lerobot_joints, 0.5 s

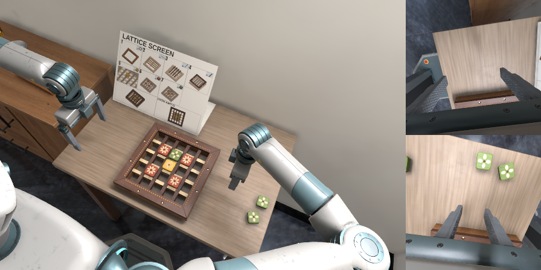R joints 79 58 -86 120 -95 88 -30, 504 -293 82, -4 3 -100, -100 -4 4, 53. L joints 106 51 -109 138 -89 78 -6, 421 229 139, 0 0 -100, 100 -1 0, 128. Torso joints 702. Base. Camera 98 -303 940, 51 18 -84, 41 -91 5
{"right_j1.pos": 79.4, "right_j2.pos": 57.5, "right_j3.pos": -85.6, "right_j4.pos": 119.7, "right_j5.pos": -94.6, "right_j6.pos": 88.2, "right_j7.pos": -30.1, "right_grip.pos": 41, "left_j1.pos": 105.5, "left_j2.pos": 51.4, "left_j3.pos": -108.8, "left_j4.pos": 138.0, "left_j5.pos": -88.7, "left_j6.pos": 78.5, "left_j7.pos": -5.6, "left_grip.pos": 100, "t1.pos": 702.1, "forward.pos": 0.0, "left.pos": 0.0, "turn_left.pos": 0.0}

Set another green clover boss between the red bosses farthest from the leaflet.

{"right_j1.pos": 76.1, "right_j2.pos": 70.4, "right_j3.pos": -85.3, "right_j4.pos": 117.0, "right_j5.pos": -98.0, "right_j6.pos": 84.4, "right_j7.pos": -46.6, "right_grip.pos": 41, "left_j1.pos": 105.5, "left_j2.pos": 51.3, "left_j3.pos": -108.8, "left_j4.pos": 137.9, "left_j5.pos": -88.7, "left_j6.pos": 78.5, "left_j7.pos": -5.7, "left_grip.pos": 100, "t1.pos": 702.0, "forward.pos": 0.0, "left.pos": 0.0, "turn_left.pos": 0.0}
